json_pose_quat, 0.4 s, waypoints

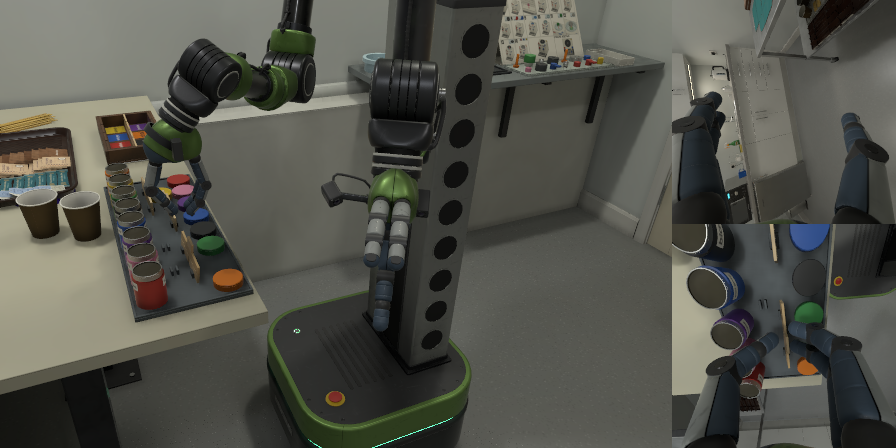R 459 140 851, -1 -1 -100, -100 -1 1, 11, tips 0 -14 145, 12 13 147, -12 13 146. L 322 601 951, 48 75 -46, -25 -38 -89, 126, tips 0 75 145, 12 -74 147, -12 -74 147. Base. Camera 573 1020 1306, -36 -79 -50, -91 41 3
{"right": {"position": [0.459, 0.140, 0.851], "rotation": [0.004, 0.710, -0.704, 0.000], "gripper": 0.011, "thumb": [0.000, -0.014, 0.145], "index": [0.012, 0.013, 0.147], "middle": [-0.012, 0.013, 0.146]}, "left": {"position": [0.322, 0.601, 0.951], "rotation": [0.500, -0.819, 0.241, -0.148], "gripper": 0.126, "thumb": [0.000, 0.075, 0.145], "index": [0.012, -0.074, 0.147], "middle": [-0.012, -0.074, 0.147]}, "base": [0.000, 0.000, 0.000]}

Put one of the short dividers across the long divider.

{"right": {"position": [0.459, 0.138, 0.851], "rotation": [0.004, 0.710, -0.704, -0.001], "gripper": 0.010, "thumb": [0.000, -0.015, 0.145], "index": [0.012, 0.013, 0.146]}, "left": {"position": [0.323, 0.599, 0.953], "rotation": [0.501, -0.818, 0.241, -0.147]}}
